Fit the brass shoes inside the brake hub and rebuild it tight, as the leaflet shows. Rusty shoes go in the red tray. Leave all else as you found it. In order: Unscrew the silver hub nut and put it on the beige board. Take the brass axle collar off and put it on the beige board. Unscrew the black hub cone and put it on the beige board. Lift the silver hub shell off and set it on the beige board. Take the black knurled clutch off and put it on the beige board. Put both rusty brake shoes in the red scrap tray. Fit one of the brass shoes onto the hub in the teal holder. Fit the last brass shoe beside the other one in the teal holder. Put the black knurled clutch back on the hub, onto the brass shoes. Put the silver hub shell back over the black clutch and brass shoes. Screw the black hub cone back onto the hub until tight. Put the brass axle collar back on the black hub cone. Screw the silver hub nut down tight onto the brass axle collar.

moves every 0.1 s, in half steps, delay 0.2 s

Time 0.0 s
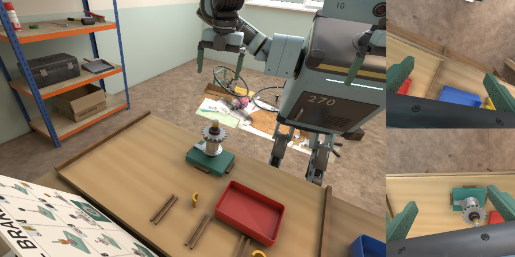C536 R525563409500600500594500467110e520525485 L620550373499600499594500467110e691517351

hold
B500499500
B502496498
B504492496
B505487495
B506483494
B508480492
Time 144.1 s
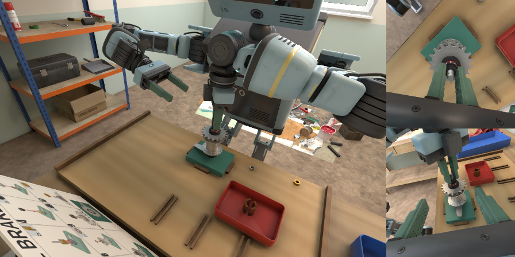C536 R496571389582534453450500413074e429556489 L523586372500600500503500400016e590545337

L498498501500498500512
hold
L500500500
hold
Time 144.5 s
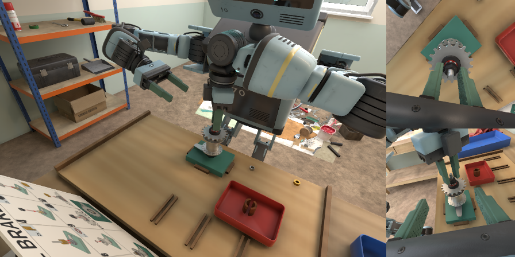C536 R496571389582534453450500413074e429556489 L522586372500600500503500400028e589545337

L500502500500494500500
L500500500500456500500
L500500500500414500500
L500500500500396500500e507478503
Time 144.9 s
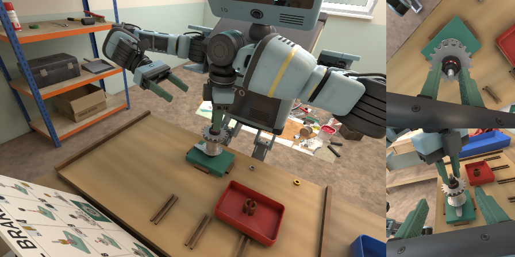C536 R496571389582534453450500413074e429556489 L522586372500600500516500401028e590544337

L500500500500392500500
L500498500500392500500
L500500500500392500500
L502500499499392498500e506474506
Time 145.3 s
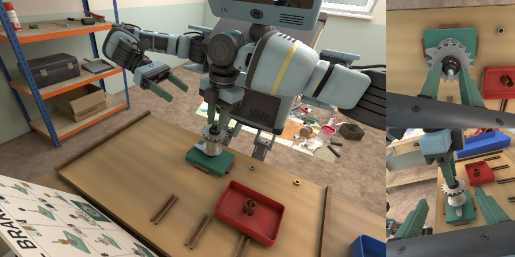C536 R496571389582534453450500413074e429556489 L522586372500600500582500442028e591540338

L500500500499392498500
L500500500500392500500
L500500500500392500500
L502500499499392498500e505472508
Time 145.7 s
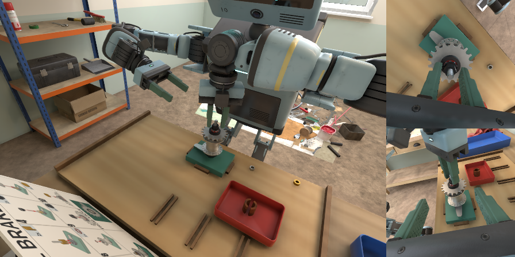C536 R496571389582534453450500413074e429556489 L522586372500600500598500519028e592536339

L500500500499392498500
L500500500498392501500
L500500500498392501500e506472510
L500500500500392500500
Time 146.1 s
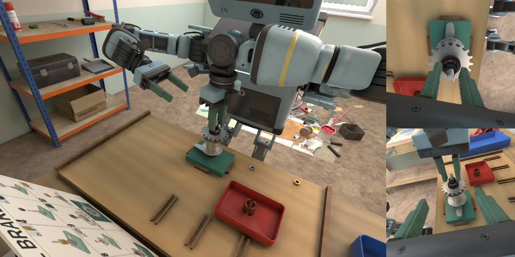C536 R496571389582534453450500413074e429556489 L523586372500600500554500584028e593530341

L500498500500392500500
L500498500499392498500e502470515
L500500500499392498500
L499500498500392500500
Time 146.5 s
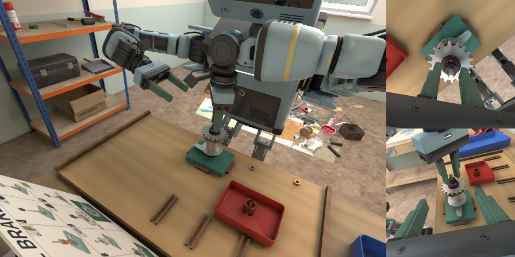C536 R496571389582534453450500413074e429556489 L523586372500600500477500597028e594524343

L500500500500392500500e504468518
L500500500499392498500
L500500500499392498500
L500498500500392500500
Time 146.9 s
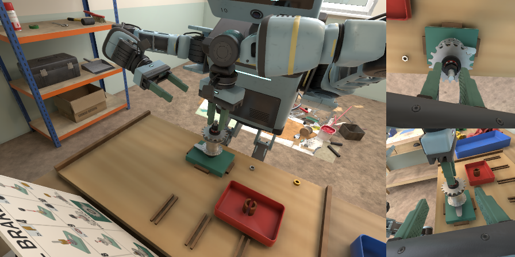C536 R496571389582534453450500413074e429556489 L523586372500600500414500551028e594517347

L500500500500392500500e501462528
L500500500499392498500
L500500500499400498500
L500500500500438500500
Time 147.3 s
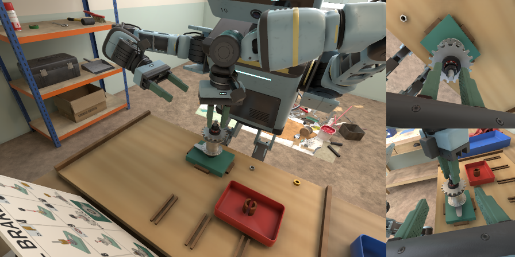C536 R496571389582534453450500413074e429556489 L523586372500600500404500473028e594510353

L500500500500478500500
hold
hold
L500498500500500500472
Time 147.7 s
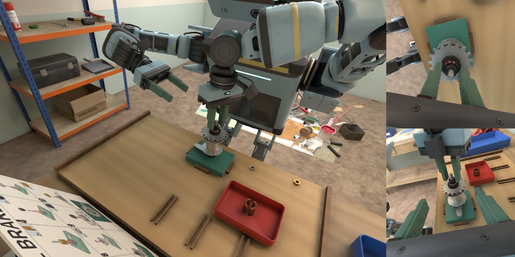C536 R496571389582534453450500413074e429556489 L523586372500600500415500447028e594507355

hold
hold
hold
L500500500500508500500
L500502500500546500500e501546460
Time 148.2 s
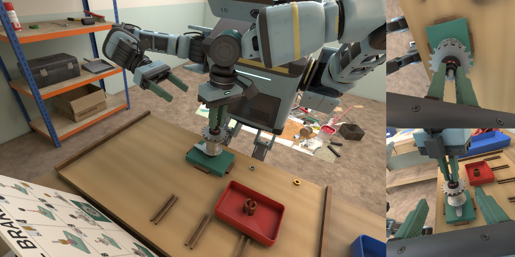C536 R496571389582534453450500413074e429556489 L523586372500600500415500447016e594507355

L500502500500586500500e502588431
L500500500501604502500
L500500500503608501500
L500502500501610502500
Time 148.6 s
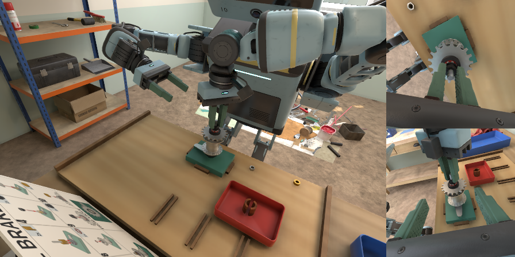C536 R496571389582534453450500413074e429556489 L522586372500600500401500487016e594520346

L500502500501608502500
L502502499500608500500
L503502501500608500500
L503502501502608499500
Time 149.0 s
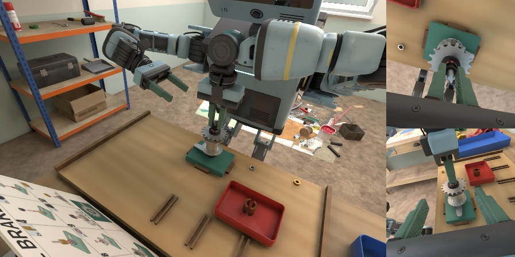C536 R496571389582534453450500413074e429556489 L522586372500600500422500562016e593527342

L502502499502608499500e496526490
L502502499503608501500e499516494
L502502499501608502500e500512496
L502502499500608500500
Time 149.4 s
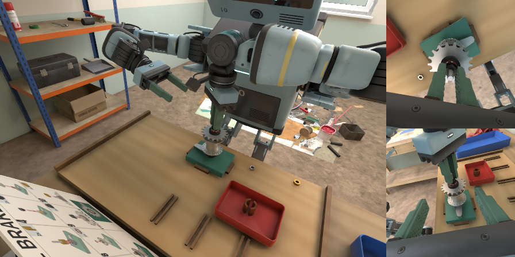C536 R496571389582534453450500413074e429556489 L522586372500600500491500600016e592532340

L502502499500608500500
L502502499500608500500e497518495
L502502499500608500500
L501502497502608499500
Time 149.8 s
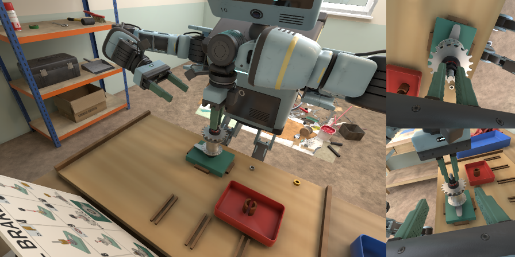C536 R496571389582534453450500413074e429556489 L522586372499600500565501576016e592536339

L501502497502608499500
L501502497500608500500e495520496
L501502497500608500500
L499502498500608500500
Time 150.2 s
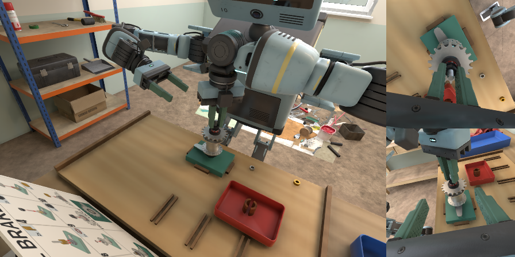C536 R496571389582534453450500413074e429556489 L522586373500600500600500505016e591541338

L499502498500608500500e496516498
L499502498501608502500
L499502498501608502500
L499502498500608500500e500500500
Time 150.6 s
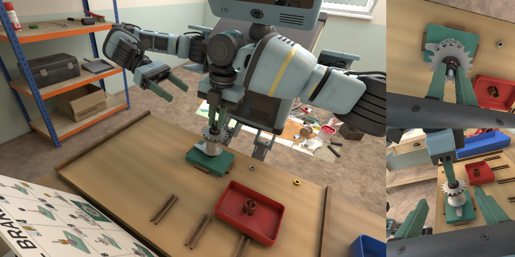C536 R496571389582534453450500413074e429556489 L523586372500600500573500432016e590545337

L497502499500600500500e506482501
L497502499500564500500
hold
hold
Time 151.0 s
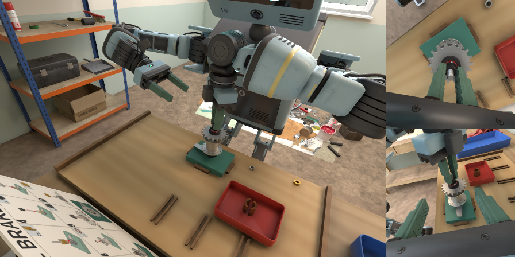C536 R496571389582534453450500413074e429556489 L523586372500600499507499400016e590544337

hold
L497502499500500500512
hold
hold
